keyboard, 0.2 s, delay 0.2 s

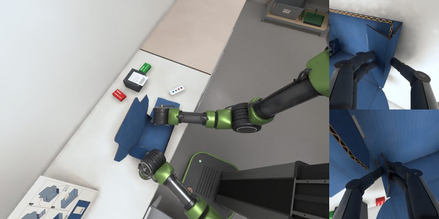R -93 858 329, -39 92 0, -50 -21 -84, 0, tips 0 -7 144, 12 8 146, -12 7 146. L -124 835 100, -15 89 42, -33 36 -87, 27, tips 0 20 145, 12 -26 147, -12 -21 147. Base. Camera 903, -4 91 42, 100 4 0

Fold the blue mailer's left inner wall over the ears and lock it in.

L> a1 r2 s3 i7 l3 x19
